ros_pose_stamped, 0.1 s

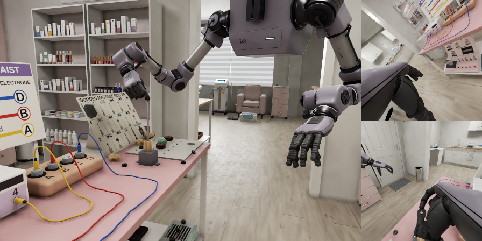R 420 -270 1032, -44 33 -83, 66 75 -5, 8, tips 16 29 108, 22 59 110, 5 45 63, -12 43 56, -28 41 51. L 292 316 897, 20 14 -97, -97 19 -17, 96, tips 15 12 123, 26 -105 124, 5 -106 125, -16 -106 122, -40 -102 103. Base. Camera 1018 603 1141, -65 -74 -18, -75 66 1
right_pose: {position: {x: 0.4199, y: -0.2705, z: 1.0318}, orientation: {x: -0.346, y: -0.893, z: -0.079, w: 0.277}}
right_gripper: {position: 0.0083}
right_thumb: {thumb_x: 0.0155, thumb_y: 0.0285, thumb_z: 0.1084}
right_index: {index_x: 0.0219, index_y: 0.0585, index_z: 0.1097}
right_middle: {middle_x: 0.0050, middle_y: 0.0450, middle_z: 0.0627}
right_ring: {ring_x: -0.0118, ring_y: 0.0427, ring_z: 0.0557}
right_little: {little_x: -0.0278, little_y: 0.0405, little_z: 0.0506}
left_pose: {position: {x: 0.2921, y: 0.3160, z: 0.8969}, orientation: {x: -0.634, y: 0.763, z: -0.010, w: 0.125}}
left_gripper: {position: 0.0960}
left_thumb: {thumb_x: 0.0150, thumb_y: 0.0120, thumb_z: 0.1231}
left_index: {index_x: 0.0259, index_y: -0.1054, index_z: 0.1244}
left_middle: {middle_x: 0.0050, middle_y: -0.1062, middle_z: 0.1253}
left_ring: {ring_x: -0.0161, ring_y: -0.1063, ring_z: 0.1217}
left_little: {little_x: -0.0397, little_y: -0.1020, little_z: 0.1032}
base: {forward: 0.0000, left: 0.0000, turn_left: 0.000}

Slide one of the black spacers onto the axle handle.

right_pose: {position: {x: 0.4199, y: -0.2705, z: 1.0068}, orientation: {x: -0.347, y: -0.893, z: -0.079, w: 0.277}}
right_gripper: {position: 0.0000}
right_thumb: {thumb_x: 0.0160, thumb_y: 0.0354, thumb_z: 0.1059}
right_index: {index_x: 0.0219, index_y: 0.0516, index_z: 0.1059}
right_middle: {middle_x: 0.0050, middle_y: 0.0451, middle_z: 0.0626}
right_ring: {ring_x: -0.0116, ring_y: 0.0427, ring_z: 0.0556}
right_little: {little_x: -0.0276, little_y: 0.0406, little_z: 0.0507}
left_pose: {position: {x: 0.2922, y: 0.3158, z: 0.8969}, orientation: {x: -0.635, y: 0.763, z: -0.010, w: 0.125}}
base: {forward: -0.0001, left: 0.0000, turn_left: 0.000}
